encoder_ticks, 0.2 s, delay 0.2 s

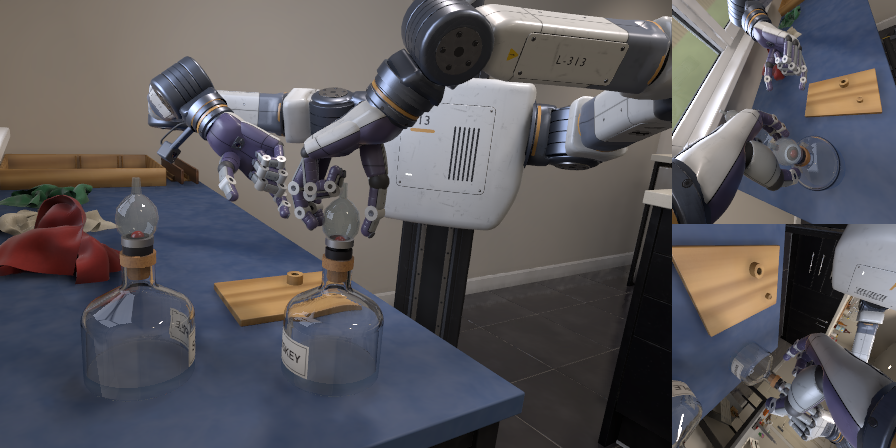R joints 70 87 -62 125 131 -57 -136, 435 -224 980, 72 49 -49, -68 65 -33, 44, tips 15 6 124, 15 87 126, 6 43 74, -10 40 66, -21 39 60. L joints 107 13 -98 77 132 -63 -46, 519 -87 991, 0 2 -100, 21 98 2, 51, tips 16 -14 124, 23 -80 125, 6 -80 125, -10 -41 62, -21 -39 58. Torso joints 586. Base. Camera 1057 40 1126, -94 -23 -25, -26 96 7
2845,3033,1342,3476,3540,1397,495,44,15,6,124,15,87,126,6,43,74,-10,40,66,-21,39,60,3268,2197,932,2923,3551,1328,1530,51,16,-14,124,23,-80,125,6,-80,125,-10,-41,62,-21,-39,58,586,0,0,2048

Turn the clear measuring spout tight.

2846,3034,1343,3476,3541,1396,496,44,15,6,124,15,87,126,6,44,73,-10,40,66,-21,39,60,3515,2181,674,3140,3390,1662,2234,51,16,-14,124,23,-80,125,6,-80,125,-10,-41,66,-21,-39,60,585,0,0,2048
